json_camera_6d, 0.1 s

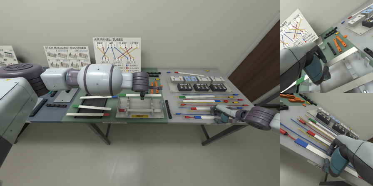R 533 180 673, -1 67 74, 1 -74 67, 6, tips 25 40 132, 27 75 134, 8 56 79. L 17 15 674, -2 67 74, 1 74 -67, 5, tips 24 -38 134, 27 -72 136, 9 -55 79. Base. Head 0 48. Camera 1436, 0 -67 -74
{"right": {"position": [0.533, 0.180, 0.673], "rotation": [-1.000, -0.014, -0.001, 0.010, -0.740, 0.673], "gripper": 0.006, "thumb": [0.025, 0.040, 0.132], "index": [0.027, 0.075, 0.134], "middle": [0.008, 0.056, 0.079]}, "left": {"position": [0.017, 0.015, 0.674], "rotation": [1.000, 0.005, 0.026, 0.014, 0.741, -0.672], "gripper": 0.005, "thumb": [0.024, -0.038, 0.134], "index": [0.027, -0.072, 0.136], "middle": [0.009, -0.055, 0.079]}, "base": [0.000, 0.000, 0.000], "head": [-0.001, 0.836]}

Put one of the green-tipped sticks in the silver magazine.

{"right": {"position": [0.533, 0.184, 0.675], "rotation": [-1.000, -0.013, 0.001, 0.010, -0.736, 0.677], "gripper": 0.000, "thumb": [0.026, 0.045, 0.131], "index": [0.028, 0.069, 0.132], "middle": [0.008, 0.056, 0.079]}, "left": {"position": [0.018, 0.026, 0.686], "rotation": [1.000, 0.012, 0.008, -0.004, 0.741, -0.672], "gripper": 0.000, "thumb": [0.025, -0.047, 0.130], "index": [0.028, -0.065, 0.132], "middle": [0.009, -0.055, 0.079]}, "base": [0.000, 0.000, 0.000], "head": [0.000, 0.835]}
